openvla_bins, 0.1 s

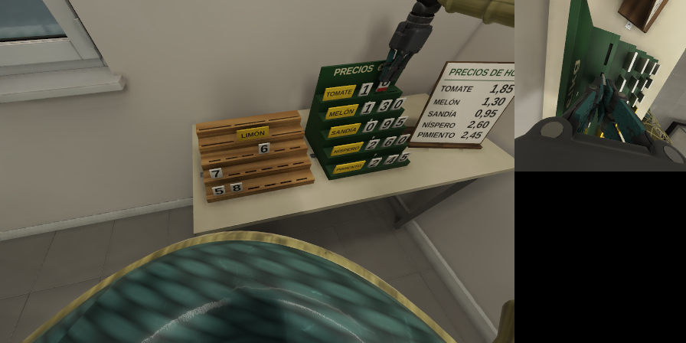R 466 -340 672, 0 61 79, 21 78 -59, 4. Base. Head 18 53. Camera 602, 0 -60 -80

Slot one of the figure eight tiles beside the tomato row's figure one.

128 128 129 128 128 128 0 128 128 128 128 128
